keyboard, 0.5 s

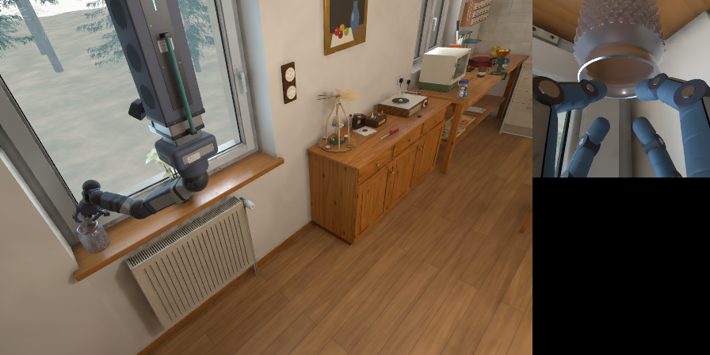R -1025 878 1118, -54 83 11, -72 -39 -57, 40, tips 0 -29 146, 28 0 147, 0 28 147, -28 0 146. Base. Camera 1073, -7 55 84, 99 12 0

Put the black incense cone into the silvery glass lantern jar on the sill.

> d26 r16 s6 j1 z20 thumb 0 -5 0 index 5 0 0 middle 0 5 0 ring -4 0 0
